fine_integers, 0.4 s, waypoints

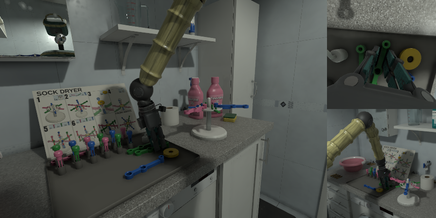R 794 -169 29, -6 -22 -97, -95 30 -1, 23. Base. Camera 326 224 307, 71 -66 -22, -69 -72 -5
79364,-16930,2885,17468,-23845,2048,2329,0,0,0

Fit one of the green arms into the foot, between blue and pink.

79378,-16951,2849,17514,-23899,2014,43,44,2,5
